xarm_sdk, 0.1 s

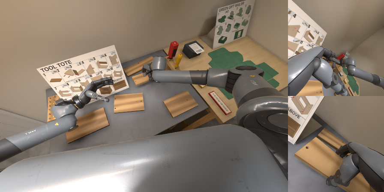R 600 -116 61, -6 -2 -100, 96 29 -6, 74, tips 17 4 124, 28 94 125, 6 95 124, -17 95 121. L 414 119 240, -15 -99 -2, -99 15 0, 96, tips 17 11 122, 29 -105 124, 6 -105 125, -18 -105 121. Base. Head -9 62. Camera 114 -10 699, 46 -7 -89, -16 -99 0
right.set_servo_cartesian([599.8, -115.6, 60.6, -176.6, 0.2, 106.9])
right.set_gripper_position(653)
right.move_thumb(16.8, 4.5, 123.8)
right.move_index(27.9, 94.5, 125.2)
right.move_middle(5.6, 95.0, 124.4)
right.move_ring(-16.9, 95.3, 121.4)
left.set_servo_cartesian([413.9, 118.7, 240.0, -179.5, -88.9, -99.0])
left.set_gripper_position(850)
left.move_thumb(16.8, 11.4, 122.4)
left.move_index(28.9, -104.7, 123.9)
left.move_middle(5.6, -105.0, 124.6)
left.move_ring(-17.8, -104.8, 121.0)
base.move(0.0, 0.0, 0.0)
head.move(-9.1, 62.4)

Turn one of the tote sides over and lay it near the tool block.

right.set_servo_cartesian([599.4, -115.6, 58.9, -176.7, 0.6, 106.9])
right.set_gripper_position(520)
right.move_thumb(18.9, 41.7, 118.8)
right.move_index(26.9, 73.6, 125.2)
right.move_middle(5.6, 82.4, 123.6)
right.move_ring(-17.9, 90.3, 121.3)
left.set_servo_cartesian([413.8, 118.9, 240.1, -178.6, -88.9, -99.9])
left.move_thumb(16.7, 11.4, 122.5)
left.move_index(28.8, -104.9, 124.2)
left.move_middle(5.6, -105.3, 124.6)
left.move_ring(-18.0, -105.2, 121.0)
